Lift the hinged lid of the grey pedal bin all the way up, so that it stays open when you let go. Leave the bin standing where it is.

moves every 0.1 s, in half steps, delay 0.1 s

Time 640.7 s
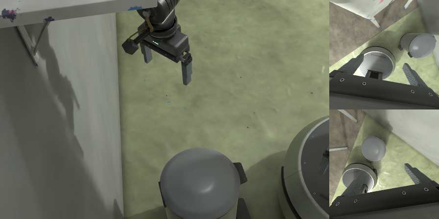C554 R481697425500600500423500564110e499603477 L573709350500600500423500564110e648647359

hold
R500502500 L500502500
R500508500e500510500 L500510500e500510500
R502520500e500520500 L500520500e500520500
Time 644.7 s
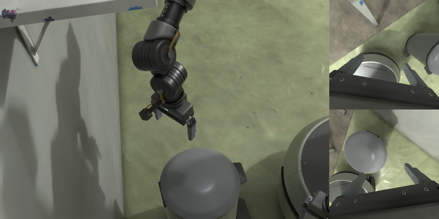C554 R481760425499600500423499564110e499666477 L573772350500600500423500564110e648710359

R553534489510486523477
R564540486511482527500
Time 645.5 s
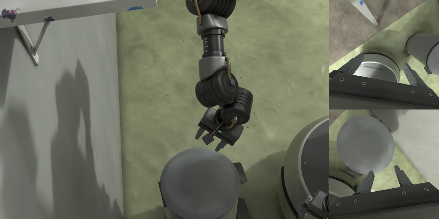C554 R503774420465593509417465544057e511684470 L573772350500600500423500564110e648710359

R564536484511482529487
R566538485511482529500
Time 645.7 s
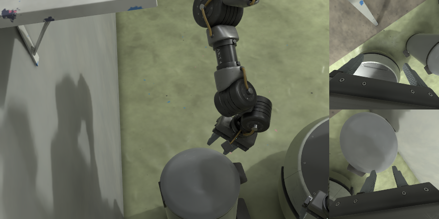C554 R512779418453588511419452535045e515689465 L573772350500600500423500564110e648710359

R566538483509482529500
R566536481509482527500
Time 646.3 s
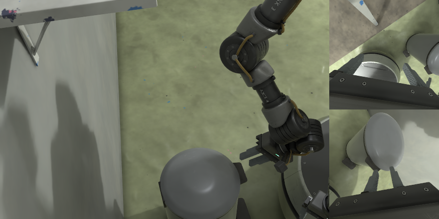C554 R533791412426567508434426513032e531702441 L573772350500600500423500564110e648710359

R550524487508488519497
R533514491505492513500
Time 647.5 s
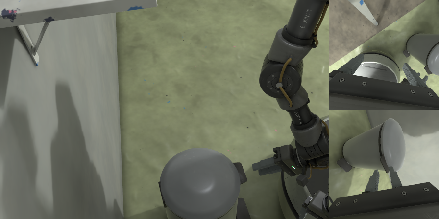C554 R538802409415552504448415502029e550708428 L573772350500600500423500564110e648710359

R451534503500500504496e528502479
R464522500500500502496e517500490
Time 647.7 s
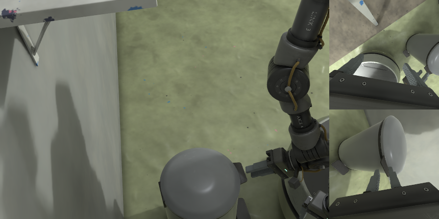C554 R534805410414551503449414502025e554709425 L573772350500600500423500564110e648710359

R478512500e506500497
R492506501500500498496e500498498
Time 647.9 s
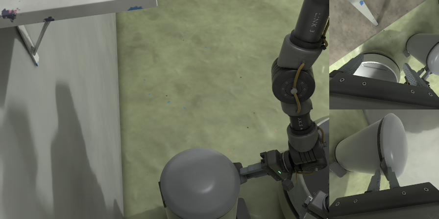C554 R530808410413550503450413503021e556709424 L573772350500600500423500564110e648710359

R498500500
R500494500502498498496
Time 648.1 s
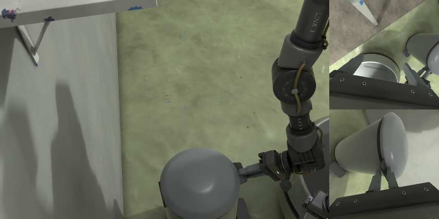C554 R529808410414550503450414503017e557709423 L573772350500600500423500564110e648710359

R500484500502498496500
R496462502505496492496
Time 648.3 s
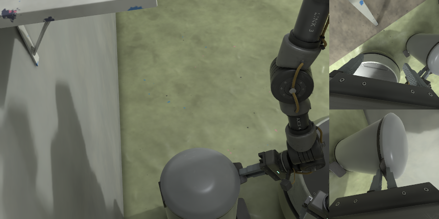C554 R529807410414551503449414501014e555709423 L573772350500600500423500564110e648710359

R490438501505492488500
R482418498506488484500
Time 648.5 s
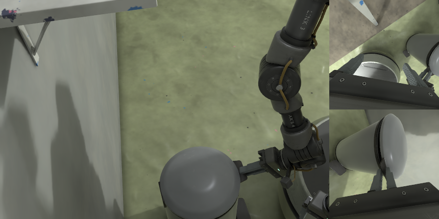C554 R529802410416554503446416499012e549707425 L573772350500600500423500564110e648710359

R472406495506488482497
R462402494506488481500
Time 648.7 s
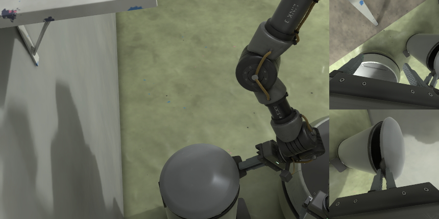C554 R528794409420560500440420495010e536703430 L573772350500600500423500564110e648710359

R453404491504488482497
R445410488502488482500
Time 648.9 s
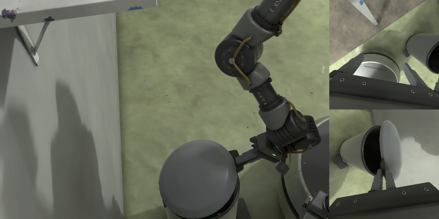C554 R525783409425566498435425491009e525698438 L573772350500600500423500564110e648710359

R437414486502488482500
R431422485500490482500
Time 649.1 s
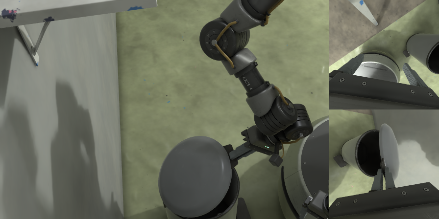C554 R520774408430571495430430487008e517693446 L573772350500600500423500564110e648710359

R425426484498490482500
R417430482496492479497
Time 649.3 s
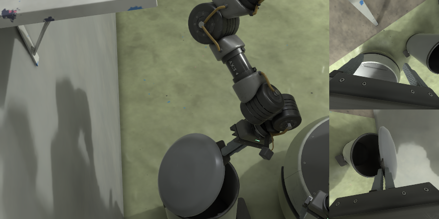C554 R513766406435576492426435484007e510687454 L573772350500600500423500564110e648710359

R413438481496492479500e428404519
R411446481496494478506e429392511
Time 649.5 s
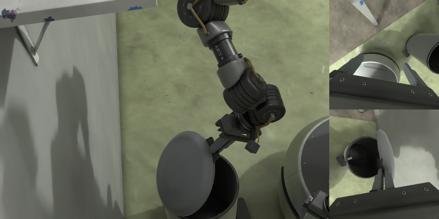C554 R505758404441580489422440483006e504679459 L573772350500600500423500564110e648710359

R408452477496494476506
R404460474494496475500
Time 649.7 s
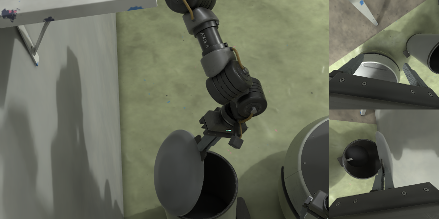C554 R497752403448585487418447481005e497669460 L573772350500600500423500564110e648710359

R402468478492498479500
R396476477490498479500
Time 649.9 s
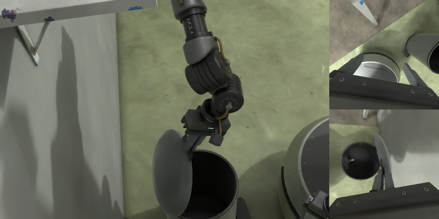C554 R488748400456588485414454481006e492660463 L573772350500600500423500564110e648710359

R396486477490500479506
R402496478492502479500
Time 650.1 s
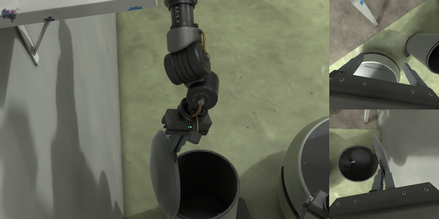C554 R480745398461591483411458481007e491654466 L573772350500600500423500564110e648710359

R413502481494504483506
R431506487495504487500
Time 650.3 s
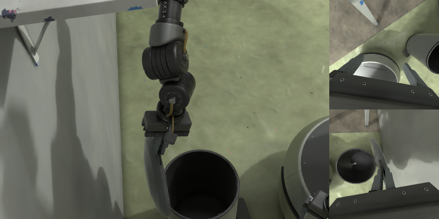C554 R468743395471593480407467483009e489651466 L573772350500600500423500564110e648710359

R449510491495504491500
R468508495496504496506
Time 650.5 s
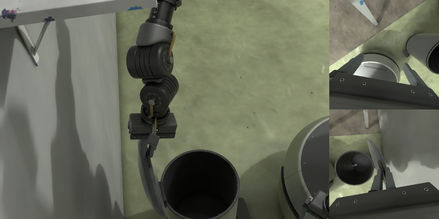C554 R461743394475594478406472484009e489650464 L573772350500600500423500564110e648710359

R484508498
hold
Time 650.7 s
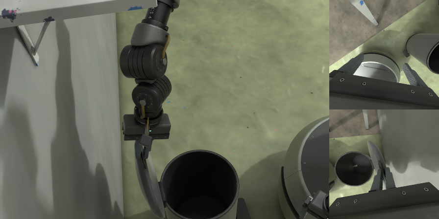C554 R459744393477595478405473485009e489650463 L573772350500600500423500564110e648710359

hold
hold
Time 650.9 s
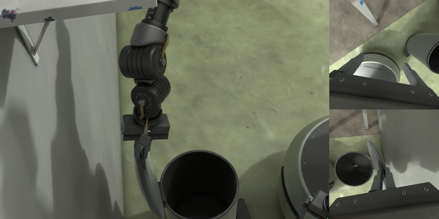C554 R459744393477595478405473485009e489650463 L573772350500600500423500564110e648710359

R494508501500500500537
hold
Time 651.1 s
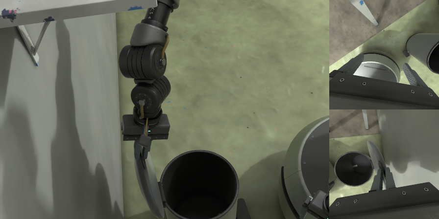C554 R459744393477595478405473485017e489650463 L573772350500600500423500564110e648710359

hold
hold
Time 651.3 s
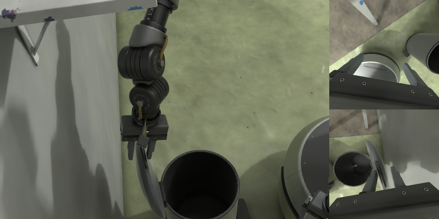C554 R458745394477595478405473485045e489651462 L573772350500600500423500564110e648710359

R502498500
hold
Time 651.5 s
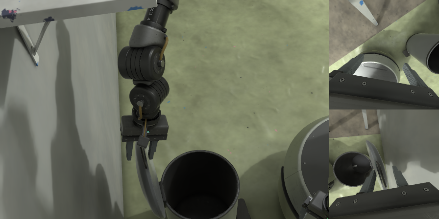C554 R458745393477595478405473485046e489651462 L573772350500600500423500564110e648710359

R502494502
R506480505
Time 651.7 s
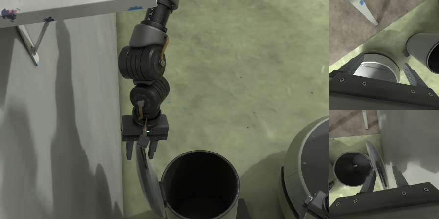C554 R458744394477595478405473485046e489651463 L573772350500600500423500564110e648710359

R515460510500500502504e494472519
R528442517
